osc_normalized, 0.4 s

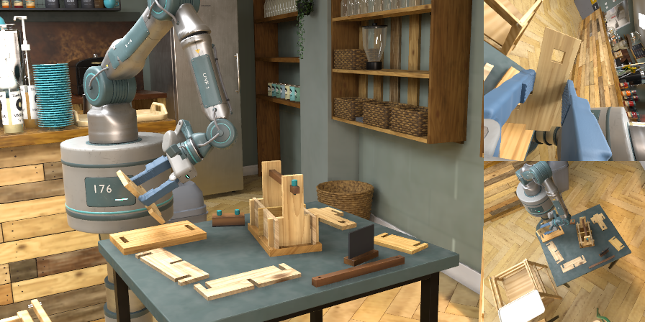R 409 116 160, 0 -89 -46, -70 -33 63, 49. Base. Camera 1812 314 481, -98 5 -19, 6 100 -3

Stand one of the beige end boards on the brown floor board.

[-0.042, -0.126, 0.026, -0.223, -0.395, -0.023, 0.16, 0.000, 0.000, 0.000]
